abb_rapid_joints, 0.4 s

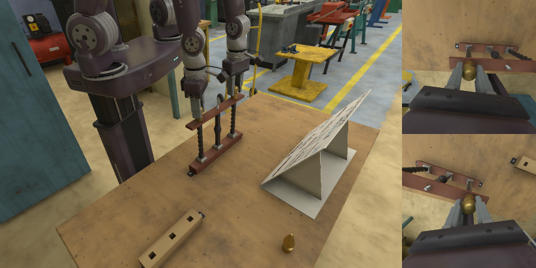R joints -22 20 27 125 1 7 -169, 310 -89 250, 1 1 -100, 15 -99 -1, 31. L joints -16 27 23 113 2 17 167, 377 99 250, 0 -1 -100, -45 -89 1, 31. Torso joints 883. Base. Camera 588 -657 629, -35 72 -60, 92 40 -5
T_ROB_R: MoveAbsJ [-21.7,20.3,26.7,125.2,1.4,7.2,-168.5], vmax, fine, tool0;
T_ROB_R: g_MoveTo 31.1;
T_ROB_L: MoveAbsJ [-15.5,27.0,23.1,112.9,1.5,17.0,167.2], vmax, fine, tool0;
T_ROB_L: g_MoveTo 31.3;
Set_torso [882.9];
Set_base [0.0,0.0,0.0];

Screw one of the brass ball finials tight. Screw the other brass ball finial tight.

T_ROB_R: MoveAbsJ [-21.8,19.2,29.7,123.2,1.1,7.4,-133.0], vmax, fine, tool0;
T_ROB_R: g_MoveTo 0.3;
T_ROB_L: MoveAbsJ [-15.7,28.7,21.1,114.1,0.3,16.1,133.4], vmax, fine, tool0;
T_ROB_L: g_MoveTo 0.0;
Set_torso [885.4];
Set_base [0.0,0.2,0.0];
